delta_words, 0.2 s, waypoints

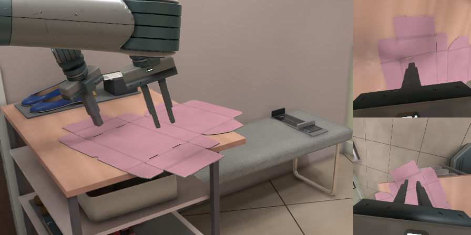R -54 448 1162, 21 97 11, -95 23 -19, 28. L -268 529 1385, 21 95 22, 65 -31 69, 0. Base. Camera 1331, -2 36 93, 100 5 0

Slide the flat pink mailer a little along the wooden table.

R left 20 down 28 away 24 ccw 11 tipright 2 close 10 L left 2 down 3 near 1 cw 1 B500500500
